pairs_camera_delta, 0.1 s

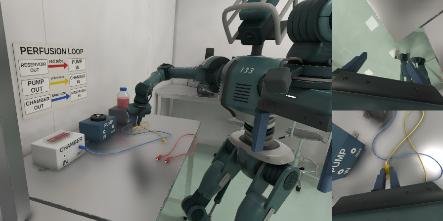R -155 68 1099, -23 79 57, 87 -10 49, 12. L 193 81 337, -6 96 28, -39 -27 88, 110. Base. Camera 454, 5 -96 -27

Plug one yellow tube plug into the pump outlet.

R: position x=-21 y=+1 z=+0 rotation rx=+0.9 ry=-17.0 rz=-5.1 grip=-12 | L: position x=+0 y=+0 z=+0 | base forward=+0 left=+0 turn_left=+0.0
